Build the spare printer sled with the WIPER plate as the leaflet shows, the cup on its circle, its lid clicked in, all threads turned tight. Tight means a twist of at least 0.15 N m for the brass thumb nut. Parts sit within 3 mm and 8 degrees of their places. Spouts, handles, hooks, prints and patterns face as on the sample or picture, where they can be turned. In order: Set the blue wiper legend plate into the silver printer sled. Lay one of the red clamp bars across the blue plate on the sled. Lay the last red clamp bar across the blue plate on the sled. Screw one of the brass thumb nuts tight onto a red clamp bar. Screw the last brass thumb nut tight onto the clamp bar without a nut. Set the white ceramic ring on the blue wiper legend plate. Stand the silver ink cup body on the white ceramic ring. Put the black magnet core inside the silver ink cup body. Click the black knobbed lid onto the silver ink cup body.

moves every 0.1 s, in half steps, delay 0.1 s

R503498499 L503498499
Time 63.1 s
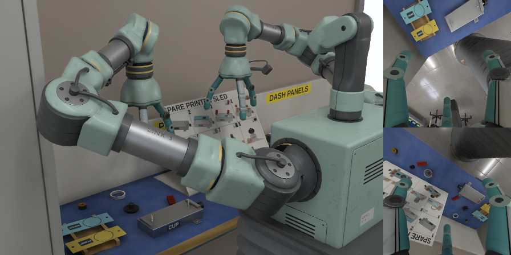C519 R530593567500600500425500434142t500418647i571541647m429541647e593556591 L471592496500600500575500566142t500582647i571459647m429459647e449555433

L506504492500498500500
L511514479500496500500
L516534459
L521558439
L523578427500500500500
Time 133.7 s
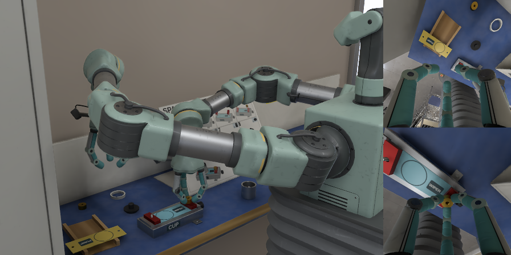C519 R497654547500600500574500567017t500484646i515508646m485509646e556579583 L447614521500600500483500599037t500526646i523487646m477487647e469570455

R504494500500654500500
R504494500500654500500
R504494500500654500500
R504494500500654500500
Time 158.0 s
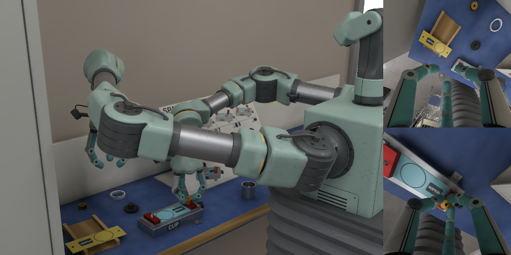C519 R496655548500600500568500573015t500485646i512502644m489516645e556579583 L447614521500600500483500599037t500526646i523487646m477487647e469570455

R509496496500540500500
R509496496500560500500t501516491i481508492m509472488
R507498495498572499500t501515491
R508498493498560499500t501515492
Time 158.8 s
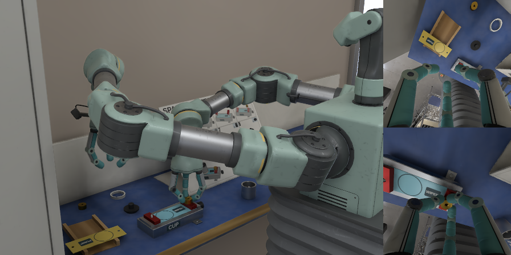C519 R496655548500600500584501555014t500485645i512501643m491517644e556580583 L447614521500600500483500599037t500526646i523487646m477487647e469570455

Rt501515492
Rt501513493i486503494m510477490
Rt500505498i495501498m505491497
Rt500499500i501500500m499500500
Rt500498500i501502500m498501500
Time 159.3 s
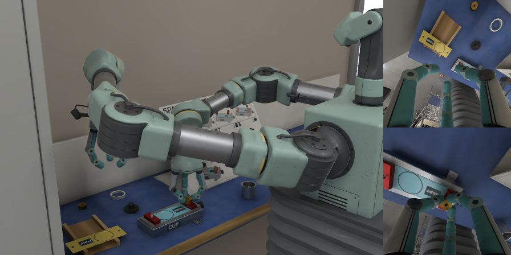C519 R496655548500600500582500558016t500485646i512500643m491517645e556580583 L447614521500600500483500599037t500526646i523487646m477487647e469570455

Rt500497499i502503500m497501500
Rt500497499i502504500m496501500
Rt500494500i506508501m492500501
Ri507510502m491497501
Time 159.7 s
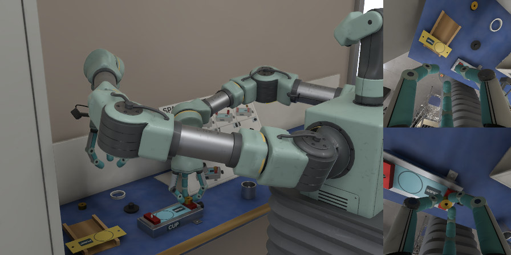C519 R496655548500600500582500558024t500480645i516504644m486519645e556580583 L447614521500600500483500599037t500526646i523487646m477487647e469570455

R503498499500498500500t500496501i505507502m493495501
R504496497500478500500t500498501i503504502m496495501
R506494496500454500500
R509494496500430500500
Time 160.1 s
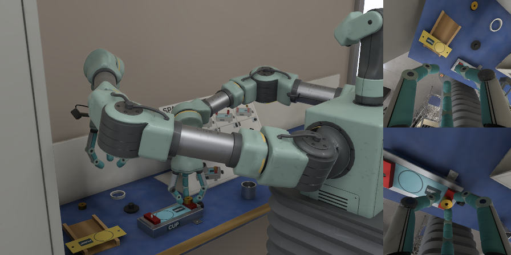C519 R496655548500600500579500561033t500476646i521511646m479514646e556580583 L447614521500600500483500599037t500526646i523487646m477487647e469570455

R509494496500418500500
R509496496500412500500m499499500
R506498496500412500500i500501500
R505498498500430500500
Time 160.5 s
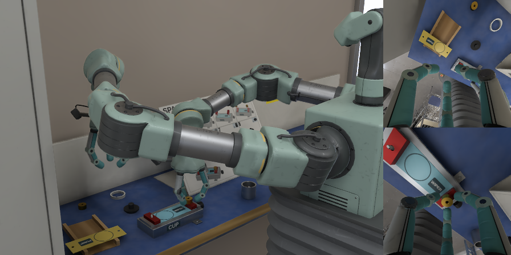C519 R497654547500600500544500590033t500475646i522512646m478512646e556578583 L447614521500600500483500599037t500526646i523487646m477487647e469570455

R504498500500454500500
hold
hold
hold
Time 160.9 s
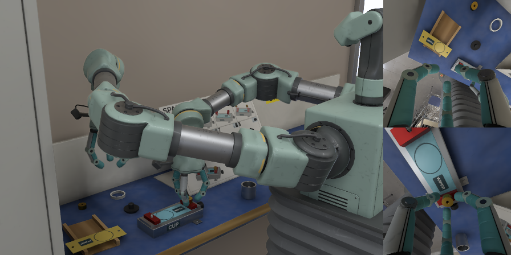C519 R497654547500600500526500597034t500475646i522513646m478512646e556577583 L447614521500600500483500599037t500526646i523487646m477487647e469570455

hold
Rt500502500i499499500m502499500
R502496501t500505500i492495500m508496500
Rm506497500
R502498501500506500500t500505500i496498500
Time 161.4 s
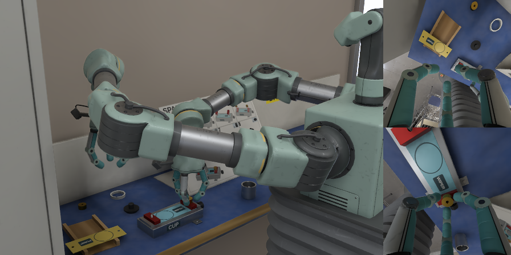C519 R497654548500600500525500597023t500479646i517510647m483510647e556577583 L447614521500600500483500599037t500526646i523487646m477487647e469570455

R503498499500532500500t500505500m503498500
R503498499500562500500t500504498i494497497m506497497
R504498500502588501500t500510495i484491492m514492492
R504498500502600501500t500515492i478488487m520487487
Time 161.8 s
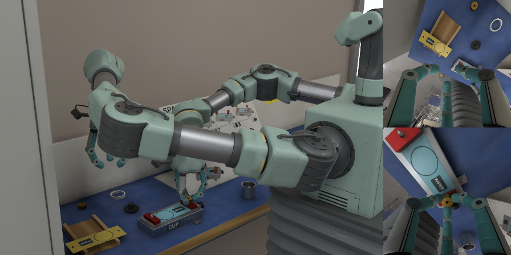C519 R497654547500600500541500591020t500482646i516509646m485510646e556578582 L447614521500600500483500599037t500526646i523487646m477487647e469570455

R503496499502606501500
R503496499499608502500t500516491i475491485m519484486
R502496501499610502500t500518490i471492483m520482485
R501496503499608502500t500519490i467494481m519479484e500518504
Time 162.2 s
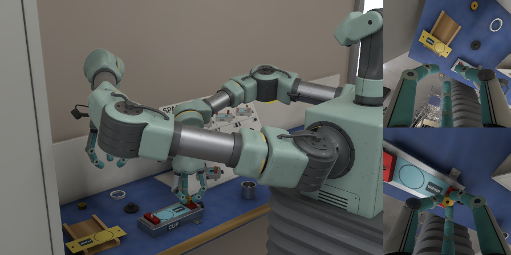C519 R497655547500600500581500559018t500484645i519502646m491512645e556578583 L447614520500600500483500599037t500526646i523487646m477487647e469570455

R503496504500592500500i466497480m516477484
R504494502500570500500i467500482m515475484
R504494500500552500500t501517490i469503484m513473484
R505494498500542500500t501516491i470505485m511471485
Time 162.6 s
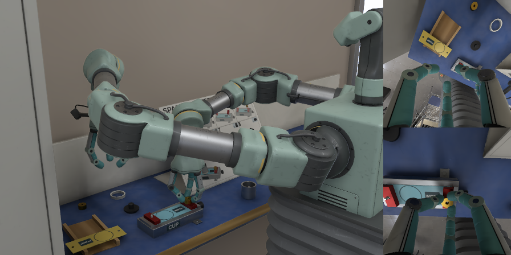C519 R497655548500600500599500517017t500484645i516499644m493515644e556580584 L447614521500600500483500599037t500526646i523487646m477487647e469570455

R505494498500540500500t501516491i470506486m509470485
R504496500500492500500t501516491i470508486m508468485
R504496496t501516491i472510488
Rt501516491i474511488
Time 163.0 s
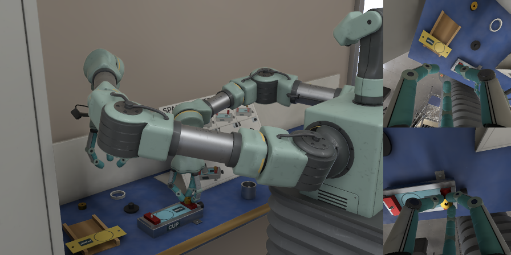C519 R497655549500600500600500507015t500484645i512499644m491515645e556581584 L447614521500600500483500599037t500526646i523487646m477487647e469570455

Rt501516491
hold
R504496491500506500500t501517491m512468484
R504496491500526500500t501517491m512468483
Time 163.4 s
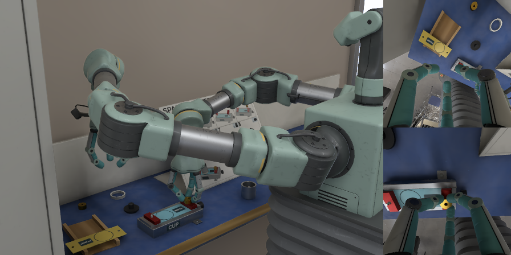C519 R497655549500600500599500512015t500484645i512501644m490515645e556580584 L447614521500600500483500599037t500526646i523487646m477487647e469570455

R504496491500546500500t501517491
R504496491499560502500t501517491
R504496491499560502500t501517491
R503496499500488500500t501516491
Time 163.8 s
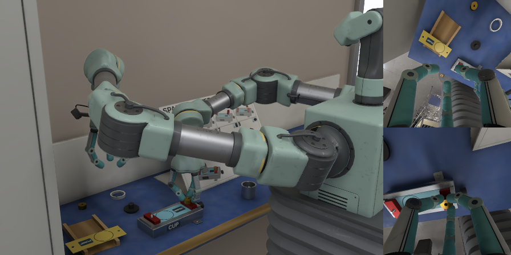C519 R497655549500600501600500492014t500485645i512500643m491516644e556581584 L447614521500600500483500599037t500526646i523487646m477487647e469570455

Rt501516491
Rt501516491
Rt501516491i476509489
Rt501516491
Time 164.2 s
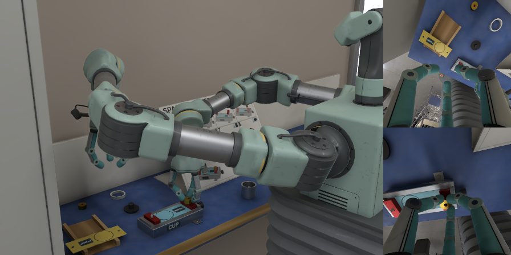C519 R497655549500600501600500499014t500485645i511501643m490515645e556581584 L447614520500600500483500599037t500526646i523487646m477487647e469570455

R504498500500502500500t501517490i476508488m513467482
Rt501517490
Rt501517491i476508489
Rt501517490
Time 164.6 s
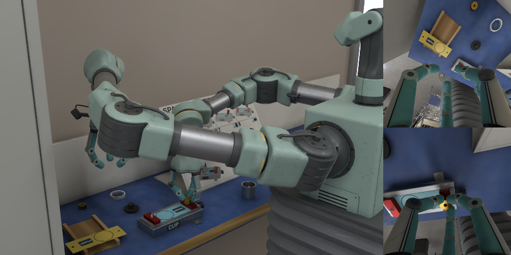C519 R497655549500600501600500499013t500485645i510501643m489515645e556580584 L447614520500600500483500599037t500526646i523487646m477487647e469570455

R504498500500500500500t501517490
Rt501517490i477508489
Rt501517490
Rt501517490
Rt501515492i481503491m516473484
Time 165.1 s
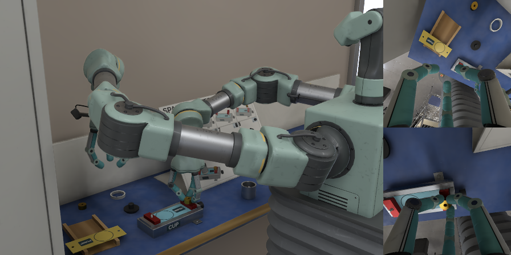C519 R497655549501600500600499500014t500484645i510500643m489515645e556580584 L447614521500600500483500599037t500526646i523487646m477487647e469570455

Rt500506497i493500497m507488495
Rt500499500i500501500m499500500
Rt500498500i501502500m498501500
Rt500498500i502503500m497501500
Rt500497500i502504500m496501500
Rt500494501i509509502m493500501
R503496499i508509502m492498501
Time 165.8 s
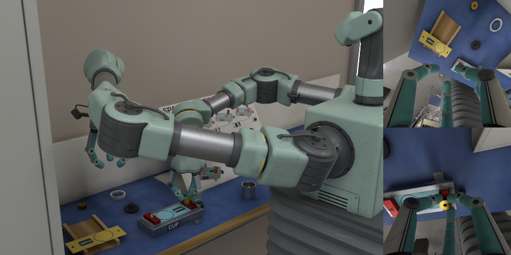C519 R497655549500600500600500500020t500481645i513502643m487517645e556581584 L447614521500600500483500599037t500526646i523487646m477487647e469570455

Rt500496501i507507502m494496501
Ri504504502
Rm498498501
R507482504499498502500i501502501
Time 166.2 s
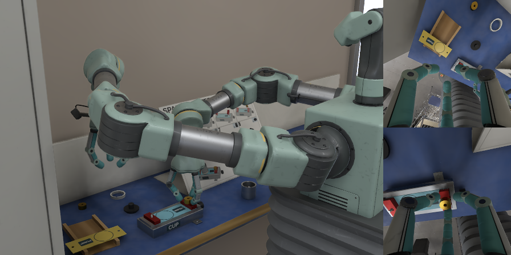C519 R497655549500600501600500500033t500476646i521511646m479514646e556580584 L447614521500600500483500599037t500526646i523487646m477487647e469570455

R513462511t500499500
R528442534
R546426561
R563420589
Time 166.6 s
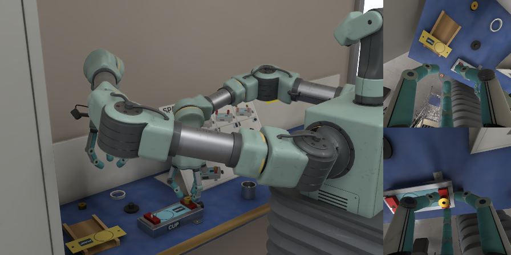C519 R499650551500600500600500500035t500475646i522512647m478513647e560576588 L447614521500600500483500599037t500526646i523487646m477487647e469570455

R577414610
R585416620
R589418627
R593422629
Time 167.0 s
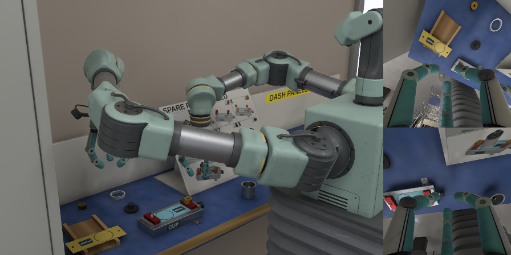C519 R509638567499600500600501500035t500475646i522512647m478513647e573567601 L448614521500600500483500599037t500526646i523487646m477487647e469570455

R593424631
R593428633
R594430634
R594434634
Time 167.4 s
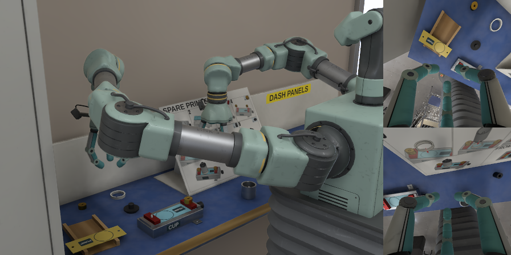C519 R520629584499600500600501500035t500475646i522512647m478513647e586561610 L447614521500600500483500599037t500526646i523487646m477487647e469570455

R594436634
R592444630
R586450623
R575458604
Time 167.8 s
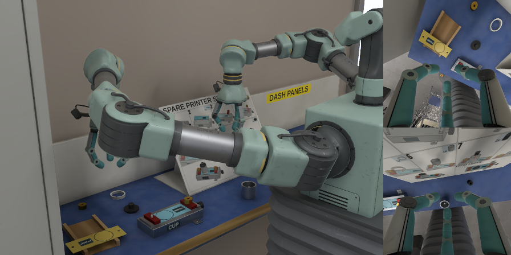C519 R533619604499600500600501500035t500475646i522512647m478513647e603556617 L448614521500600500483500599037t500526646i523487646m477487647e469570455

R561468584
R541478556
hold
R512492512
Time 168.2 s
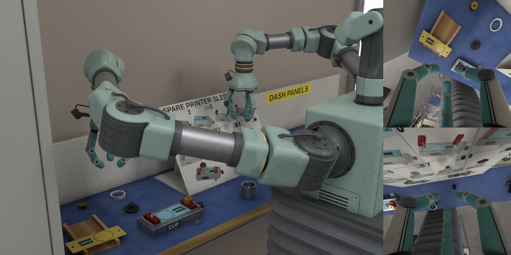C519 R543614618500600500600500500035t500475646i522512647m478513647e614554620 L448614521500600500483500599037t500526646i523487646m477487647e469570455

hold
hold
hold
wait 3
R502500496
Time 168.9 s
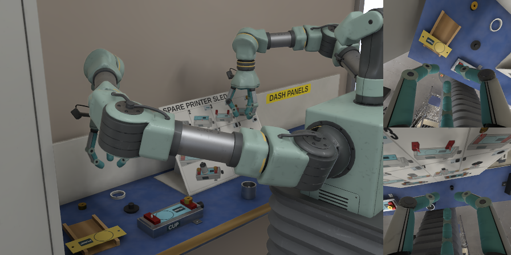C519 R544613620500600500600500500035t500475646i522512647m478513647e615553620 L448614521500600500483500599037t500526646i523487646m477487647e469570455

hold
hold
R503498499
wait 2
B502498497
B510492486
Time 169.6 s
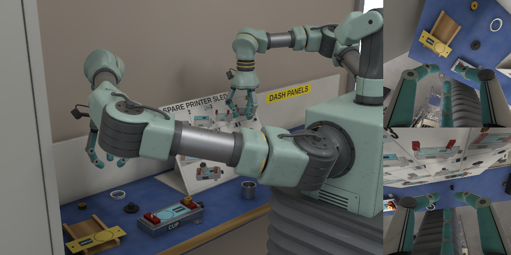C519 R544614620500600500600500500035t500475646i522512647m478513647e615553620 L448614521500600500483500599037t500526646i523487646m477487647e469570455

B522483470
B532475455
B537471449
B534472452
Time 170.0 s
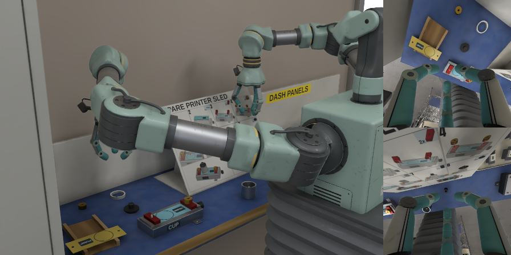C519 R552613631500600501600500494035t500475646i522512647m478513647e623554628 L449613539500600501490499600037t500526646i523487646m477487647e466570474

B526480465
B512490483
hold
hold
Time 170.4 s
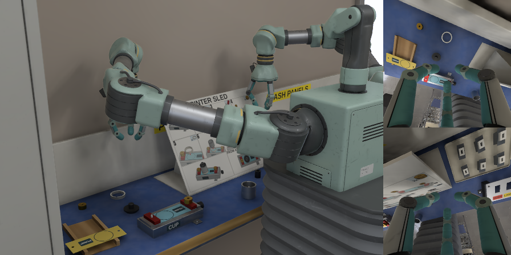C519 R566615654499600499599500483035t500475646i522512647m478513647e636553639 L454614573499600498501502600037t500527646i523487646m477487647e463570501

hold
hold
hold
hold
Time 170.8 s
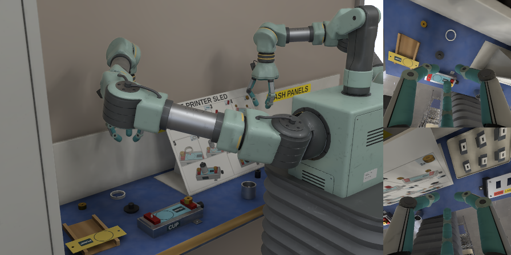C519 R565613648500600501599500484035t500475646i522512647m478513647e635553638 L453613567500600501500499600037t500527646i523487646m477487647e463570500

hold
hold
hold
hold
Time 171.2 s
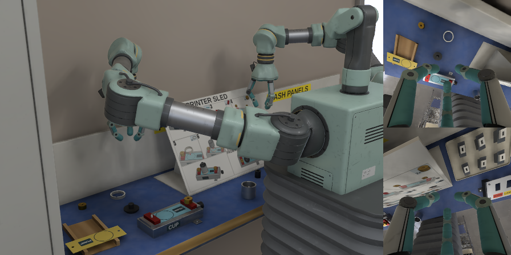C519 R565614651500600500599500483035t500475646i522512647m478513647e636553638 L453614569500600500500500600037t500527646i523487646m477487647e463570500

hold
hold
hold
L495506493500488500500t500504500i504498500m497498500
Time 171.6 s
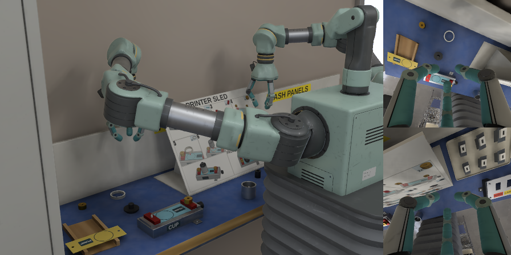C519 R565614650500600500599500483035t500475646i522512647m478513647e635553638 L453614569500600500500500600037t500527646i523487646m477487647e463570500

L483516485500476500500t500506500i506497500m495497500
L465542476500456500500
L450566471500438500500t500503500
L439586465500422500500
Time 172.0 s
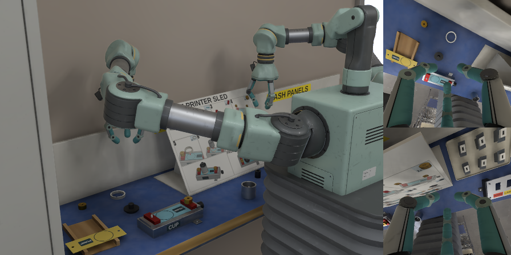C519 R565614650500600500599500483035t500475646i522512647m478513647e635553638 L451616568500600500491500600047t500532647i527484647m473485647e463571499

L432598462500412500500
L429600463500406500500
L427598464499402502500
L427590471499402502500
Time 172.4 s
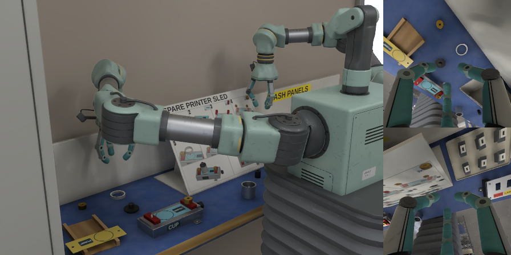C519 R565614650500600500599500483035t500475646i522512647m478513647e635553638 L441629563500600500452501588050t500533647i528484647m472484647e461580495

L428584478501402503500
L430576488501402503500
L431570495501402503500
L433564500500408500500
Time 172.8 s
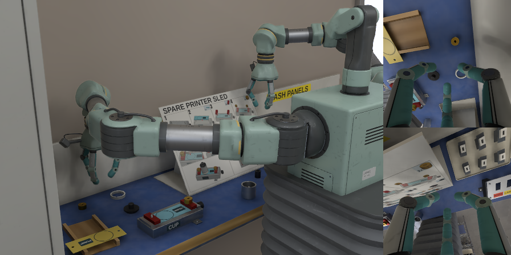C519 R565614650500600500599500483035t500475646i522512647m478513647e635553638 L429644559500600500413500549050t500533647i528484647m472484647e461590496

L439560501500414500500
L452556503500432500500
L466552501499450502500
L482536500499470502500
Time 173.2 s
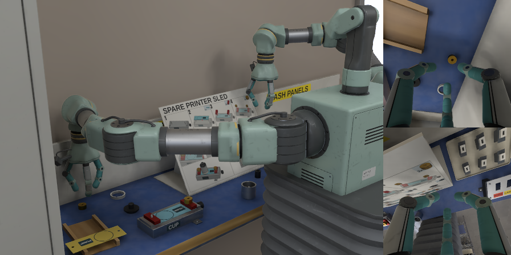C519 R565614650500600500599500483035t500475646i522512647m478513647e635553638 L420654559501600500400501508050t500533647i528484647m472484647e461595502

hold
L500506500
hold
hold
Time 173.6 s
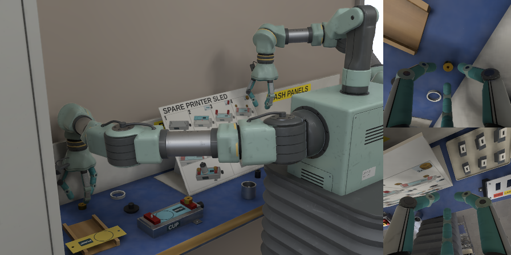C519 R565614650500600500599500483035t500475646i522512647m478513647e635553638 L418658559500600499400500499050t500533647i528484647m472484647e461597503

L503496499502500501500
hold
hold
hold
hold
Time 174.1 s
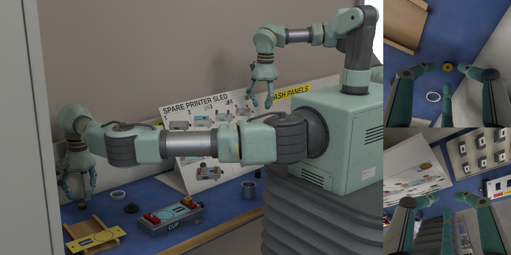C519 R565614650500600500599500483035t500475646i522512647m478513647e635553638 L418658559500600500400500498050t500533647i528484647m472484647e461597503

L504496500
L506496501
hold
L506494501
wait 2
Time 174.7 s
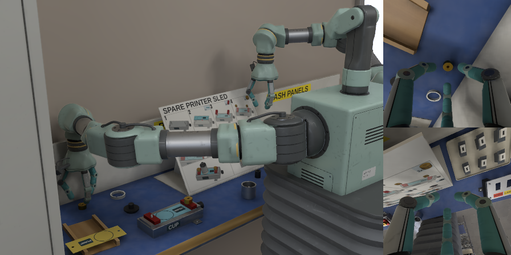C519 R565614650500600500599500483035t500475646i522512647m478513647e635553638 L418658560500600500400500498050t500533647i528484647m472484647e461597503

hold
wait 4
L501512498t500495500i496502500m505502500
L497526496
L497538496t500495500i496502500m504502500
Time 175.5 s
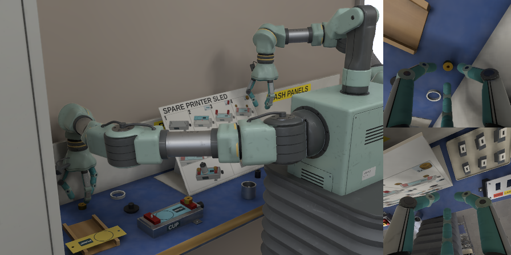C519 R565614650500600500599500483035t500475646i522512647m478513647e635553638 L418658560500600500400500498045t500530647i527485647m474485647e461597503

L499540497t500497499i496502499m504502498
L502530496t500493498i491505497m509505497
L504518497t500500501i499501500m500501500
Lt500502501m498499501
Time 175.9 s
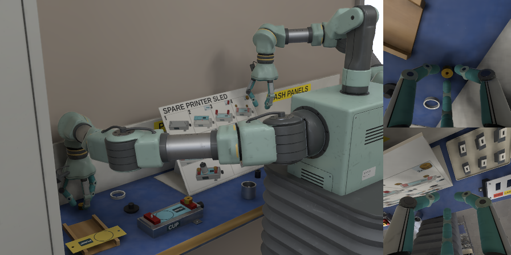C519 R565614650500600500599500483035t500475646i522512647m478513647e635553638 L417664559500600500400500498031t500524645i520488645m480488645e462600504

Lt500503501
Li502499501
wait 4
L502496496
hold
hold
